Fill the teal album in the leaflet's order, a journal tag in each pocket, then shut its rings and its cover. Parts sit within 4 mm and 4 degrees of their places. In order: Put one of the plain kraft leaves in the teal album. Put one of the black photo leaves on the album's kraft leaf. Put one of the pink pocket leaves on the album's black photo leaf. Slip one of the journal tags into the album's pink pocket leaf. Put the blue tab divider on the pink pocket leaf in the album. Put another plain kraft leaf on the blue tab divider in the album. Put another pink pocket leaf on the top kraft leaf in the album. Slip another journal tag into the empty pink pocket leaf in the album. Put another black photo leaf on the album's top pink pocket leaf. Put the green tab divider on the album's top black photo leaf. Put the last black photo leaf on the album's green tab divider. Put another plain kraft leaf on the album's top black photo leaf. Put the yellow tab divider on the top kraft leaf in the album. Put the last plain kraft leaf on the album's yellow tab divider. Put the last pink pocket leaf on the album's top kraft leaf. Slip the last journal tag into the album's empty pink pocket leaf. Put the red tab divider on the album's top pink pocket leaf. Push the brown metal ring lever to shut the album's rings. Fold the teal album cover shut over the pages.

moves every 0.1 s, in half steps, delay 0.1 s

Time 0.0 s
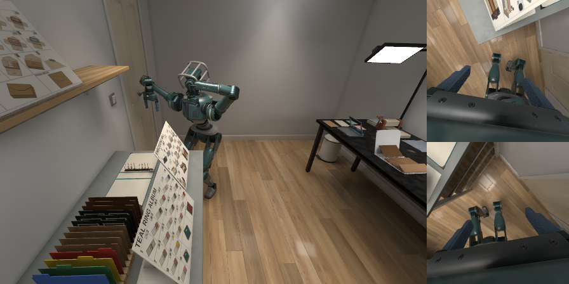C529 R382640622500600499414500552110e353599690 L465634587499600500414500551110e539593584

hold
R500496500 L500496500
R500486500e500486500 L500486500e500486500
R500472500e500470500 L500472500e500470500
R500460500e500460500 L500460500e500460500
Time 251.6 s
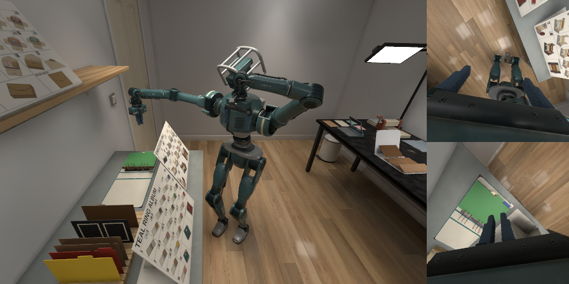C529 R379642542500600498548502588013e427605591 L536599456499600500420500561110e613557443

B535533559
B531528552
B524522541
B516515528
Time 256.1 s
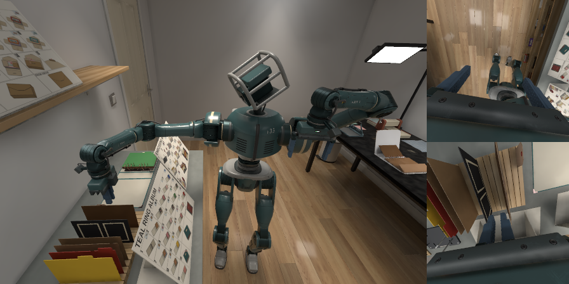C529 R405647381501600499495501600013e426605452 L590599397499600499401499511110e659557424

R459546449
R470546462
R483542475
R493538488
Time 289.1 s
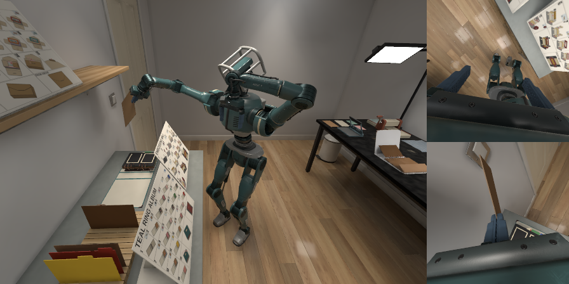C529 R370607562434573519569549553000e437592615 L526599467499600500430499572110e597557445

R505544487437524500500
R504542484437524495500
R505542487439524492500
R505542487441524488500
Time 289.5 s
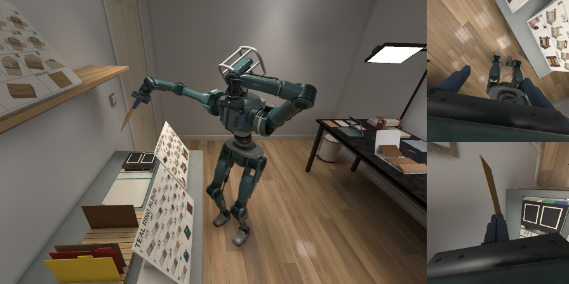C529 R371616559438578495577562513000e440599623 L526599467499600500430499572110e597557445

R505542487441524484500
R505542487442526482500
R506540488444526478500
R507538486446524475500
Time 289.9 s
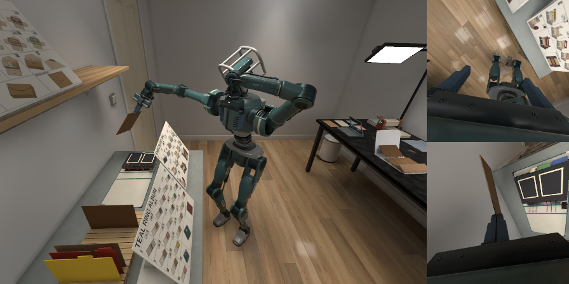C529 R372625556446579471584547473000e444604630 L526599467499600500430499572110e597557445

R506540488446524470500
R506540488447524467500
R506538488450524466500
R508538488452522462500
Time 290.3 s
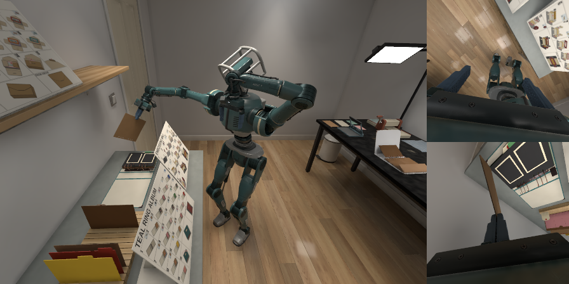C529 R373634553458575449583510446000e447608634 L526599467499600500430499572110e597557445

R508538488454520459500
R508538488455520457500
R508544488458518454500
R508552488460518451500
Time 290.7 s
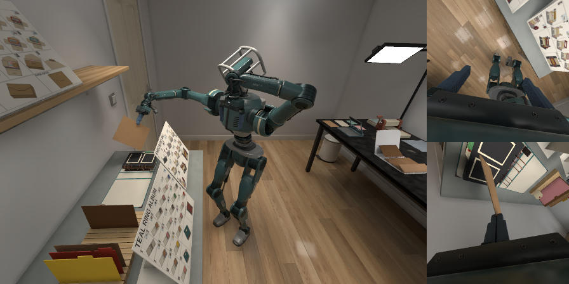C529 R375643550473566430570464438000e449609636 L526599467499600500430499572110e597557445

R508560488462516447500
R510566489465512446500
R510570489467510445500
R509570491470510444500e472506463 Le500500500
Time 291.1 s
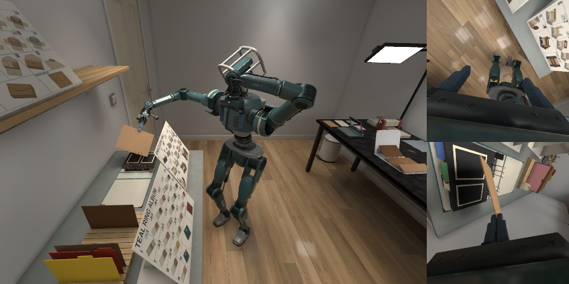C529 R377657548490553416541425448000e445611632 L526599467499600500430499572110e597557445

R507566490472508445500
R505556491474506449500
R507548495482504460500
R504530497489504474500
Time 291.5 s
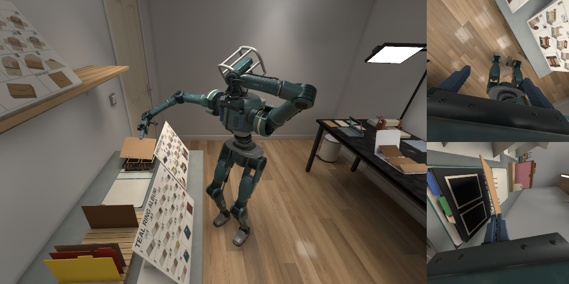C529 R378670547503539408508408461000e439615622 L526599467499600500430499572110e597557445

R501512498493502487500
R501504498
hold
hold
